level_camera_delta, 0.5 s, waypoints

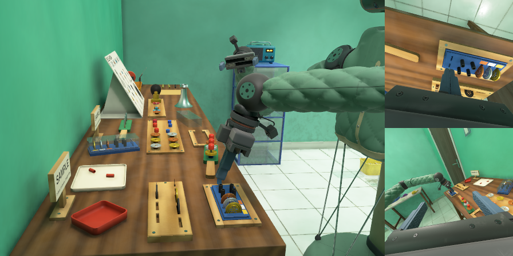R 166 122 1285, -23 7 -97, -95 19 24, 110. L 76 332 777, -33 94 -3, 11 0 -99, 0. Base. Camera 383, 1 27 96, 100 -2 0

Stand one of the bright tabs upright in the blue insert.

R500500500 L499510499500499500500 B500500500
